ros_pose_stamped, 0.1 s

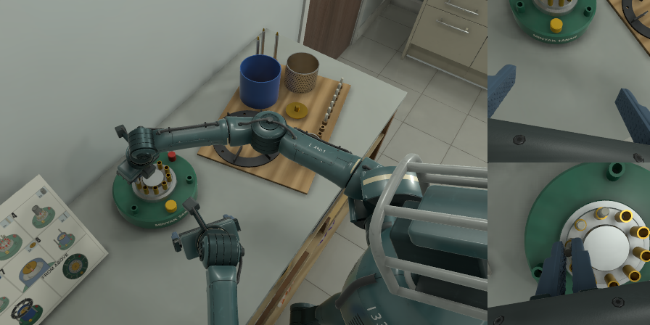R 676 -355 137, 28 -18 -94, -54 -84 0, 8. L 462 -142 261, 27 -59 -76, -91 -42 0, 110. Base. Camera 358 297 1127, 2 -59 -81, -100 -6 2
right_pose: {position: {x: 0.6764, y: -0.3551, z: 0.1370}, orientation: {x: 0.946, y: -0.276, z: 0.165, w: 0.048}}
right_gripper: {position: 0.0084}
left_pose: {position: {x: 0.4617, y: -0.1421, z: 0.2605}, orientation: {x: 0.791, y: -0.503, z: 0.293, w: 0.189}}
left_gripper: {position: 0.1100}
base: {forward: 0.0000, left: 0.0000, turn_left: 0.000}

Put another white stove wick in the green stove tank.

right_pose: {position: {x: 0.6758, y: -0.3559, z: 0.1203}, orientation: {x: 0.946, y: -0.276, z: 0.163, w: 0.048}}
right_gripper: {position: 0.0000}
left_pose: {position: {x: 0.4619, y: -0.1423, z: 0.2602}, orientation: {x: 0.791, y: -0.503, z: 0.292, w: 0.189}}
